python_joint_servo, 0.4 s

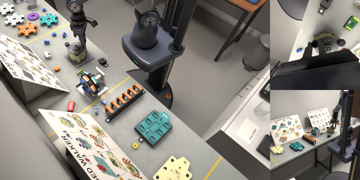R joints 22 23 109 0 48 -165, 381 -129 960, 0 0 -100, 60 80 0, 22. Torso joints 528. Base. Camera 627 627 1669, -35 -41 -84, -81 58 6
arm.servo_j([0.383, 0.403, 1.899, 0.000, 0.840, -2.885])
arm.gripper.move(0.022)
torso.move(0.528)
base.move(0.000, 0.000, 0.000)

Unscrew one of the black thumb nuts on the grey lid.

arm.servo_j([0.383, 0.404, 1.898, 0.000, 0.840, -2.885])
arm.gripper.move(0.037)
